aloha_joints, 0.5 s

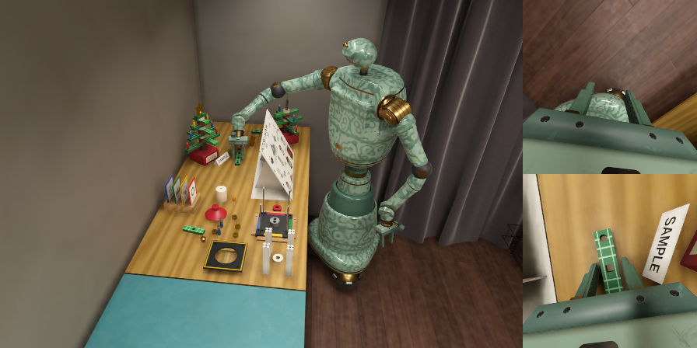R joints 70 48 -94 52 -77 57 -88, 560 -386 798, 21 37 -90, 87 -50 0, 40. L joints -21 27 -38 65 6 -44 -27, 24 339 496, -5 19 -98, 100 2 -5, 54. Torso joints 354. Base. Camera 1319 1329 1954, -39 -73 -56, -88 47 0
[-0.359, 0.478, -0.672, 1.138, 0.102, -0.767, -0.479, 0.49, 1.214, 0.837, -1.639, 0.906, -1.338, 0.999, -1.529, 0.36, 0.354, 0.000, 0.000, 0.000]

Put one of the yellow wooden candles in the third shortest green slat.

[-0.359, 0.478, -0.672, 1.138, 0.101, -0.766, -0.479, 0.49, 1.261, 0.897, -1.653, 0.998, -1.369, 1.015, -1.480, 0.36, 0.354, 0.000, 0.000, 0.000]
